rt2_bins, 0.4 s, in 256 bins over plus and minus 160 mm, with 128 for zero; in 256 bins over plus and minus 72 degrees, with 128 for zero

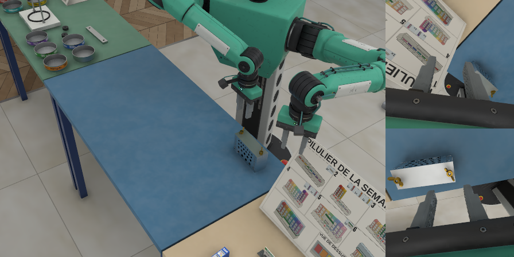R 435 143 185, 0 0 -100, -48 -88 0, 41. L 633 377 297, 0 -1 -100, 6 -100 1, 41. Camera 1559 564 1187, -64 -36 -68, -50 87 1

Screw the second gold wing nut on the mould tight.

0 128 129 129 128 128 128 160 128 128 128 128 128 128 160
